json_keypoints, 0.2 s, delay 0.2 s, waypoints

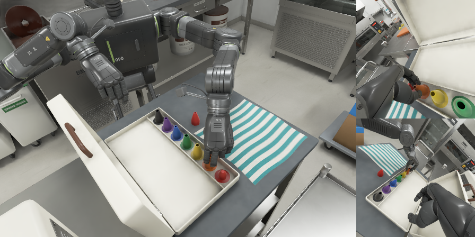R 470 -97 1080, 0 0 -100, 90 43 0, 21, tips 15 22 124, 15 72 125, 6 43 74, -10 40 66, -21 39 59. L 693 94 949, 2 -5 -100, -89 46 -4, 12, tips 15 -33 125, 24 -59 126, 7 -61 126, -10 -43 56, -22 -42 51. Base. Camera 1027 -93 1508, -67 21 -72, 37 92 -8
{"right": {"points": [470.1, -96.6, 1200.4, 451.5, -105.5, 1080.4, 488.4, -88.1, 1080.3], "thumb": [14.9, 21.9, 124.2], "index": [15.0, 71.8, 125.3], "middle": [6.3, 43.4, 74.0], "ring": [-10.1, 40.0, 66.0], "little": [-21.4, 39.1, 59.5]}, "left": {"points": [690.9, 99.7, 1069.3, 678.9, 101.2, 948.8, 707.6, 86.4, 950.1], "thumb": [15.3, -32.8, 125.1], "index": [23.8, -59.2, 125.6], "middle": [6.7, -61.1, 126.3], "ring": [-10.1, -43.2, 55.9], "little": [-21.8, -41.7, 51.3]}, "base": [0.0, 0.0, 0.000]}

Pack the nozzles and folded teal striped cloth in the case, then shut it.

{"right": {"points": [470.5, -95.6, 1200.6, 451.5, -104.9, 1080.7, 488.6, -87.6, 1080.5], "thumb": [14.5, 21.6, 124.5], "index": [15.2, 73.0, 125.3], "middle": [6.9, 43.5, 74.1], "ring": [-10.2, 40.2, 66.3], "little": [-20.8, 39.5, 59.4]}, "left": {"points": [681.6, 103.5, 1099.3, 667.1, 106.3, 978.7, 700.9, 88.8, 980.2], "thumb": [15.2, -29.3, 125.3], "index": [24.0, -62.7, 125.7], "middle": [6.7, -64.8, 126.4], "ring": [-10.3, -43.5, 55.7], "little": [-21.4, -41.1, 52.1]}, "base": [0.2, -0.7, -0.001]}
